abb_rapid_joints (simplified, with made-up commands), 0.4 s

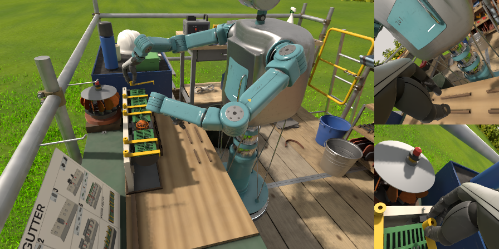R joints 76 28 -63 80 35 -101 83, 614 -231 976, -5 5 -100, 72 -69 -7, 9, tips 15 33 124, 24 58 126, 7 56 125. L joints 63 26 -61 74 110 -104 -98, 402 116 906, -22 -15 -96, 80 54 -27, 11, tips 15 -29 124, 15 -65 125, 6 -44 74. Torso joints 313. Base. Camera 623 889 1456, -23 -79 -57, -97 26 4
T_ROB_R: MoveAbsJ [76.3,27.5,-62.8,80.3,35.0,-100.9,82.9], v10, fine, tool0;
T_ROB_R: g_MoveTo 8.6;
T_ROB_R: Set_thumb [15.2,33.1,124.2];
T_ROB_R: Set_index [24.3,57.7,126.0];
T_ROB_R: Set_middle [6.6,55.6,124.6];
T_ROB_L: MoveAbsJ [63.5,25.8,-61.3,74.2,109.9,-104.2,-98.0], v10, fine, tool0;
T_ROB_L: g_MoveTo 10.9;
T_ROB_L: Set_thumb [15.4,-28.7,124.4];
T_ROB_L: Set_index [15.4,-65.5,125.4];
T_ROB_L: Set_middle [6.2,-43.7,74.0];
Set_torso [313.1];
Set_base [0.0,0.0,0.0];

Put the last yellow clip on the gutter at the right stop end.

T_ROB_R: MoveAbsJ [78.5,21.3,-65.9,65.5,28.4,-95.8,81.9], v150, fine, tool0;
T_ROB_R: g_MoveTo 0.0;
T_ROB_R: Set_thumb [18.1,47.4,119.8];
T_ROB_R: Set_index [21.3,44.6,121.0];
T_ROB_R: Set_middle [6.5,53.0,123.1];
T_ROB_L: g_MoveTo 10.5;
T_ROB_L: Set_thumb [15.6,-28.4,124.3];
T_ROB_L: Set_index [15.5,-65.7,125.2];
T_ROB_L: Set_middle [6.2,-43.8,74.1];
